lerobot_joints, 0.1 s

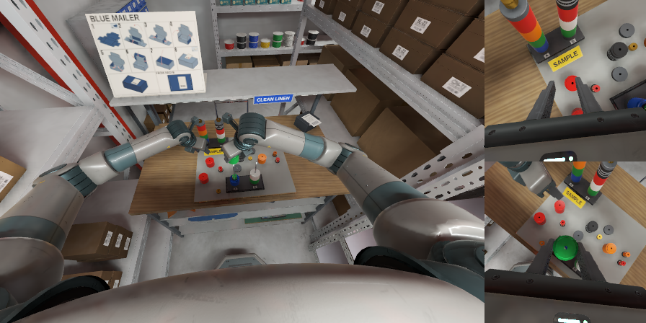R joints 54 22 -65 123 -136 100 50, 544 -2 263, 36 22 -91, 53 -85 1, 49. L joints 55 35 -73 97 -134 70 41, 689 154 142, 39 -14 -91, -33 -94 0, 45. Torso joints 923. Base. Head -5 54. Camera 130 -6 798, 58 -5 -81, -9 -100 0
{"right_j1.pos": 54.1, "right_j2.pos": 21.7, "right_j3.pos": -65.0, "right_j4.pos": 123.4, "right_j5.pos": -135.8, "right_j6.pos": 100.1, "right_j7.pos": 49.9, "right_grip.pos": 38, "left_j1.pos": 55.3, "left_j2.pos": 35.0, "left_j3.pos": -72.6, "left_j4.pos": 97.3, "left_j5.pos": -134.3, "left_j6.pos": 70.4, "left_j7.pos": 41.3, "left_grip.pos": 35, "t1.pos": 923.0, "forward.pos": 0.0, "left.pos": 0.0, "turn_left.pos": 0.0, "pan.pos": -5.0, "tilt.pos": 54.0}

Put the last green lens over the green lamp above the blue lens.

{"right_j1.pos": 53.5, "right_j2.pos": 21.9, "right_j3.pos": -65.4, "right_j4.pos": 123.1, "right_j5.pos": -136.5, "right_j6.pos": 99.3, "right_j7.pos": 49.6, "right_grip.pos": 34, "left_j1.pos": 55.4, "left_j2.pos": 35.0, "left_j3.pos": -72.6, "left_j4.pos": 97.3, "left_j5.pos": -134.3, "left_j6.pos": 70.4, "left_j7.pos": 41.3, "left_grip.pos": 35, "t1.pos": 922.9, "forward.pos": 0.0, "left.pos": -0.1, "turn_left.pos": 0.0, "pan.pos": -5.0, "tilt.pos": 54.0}
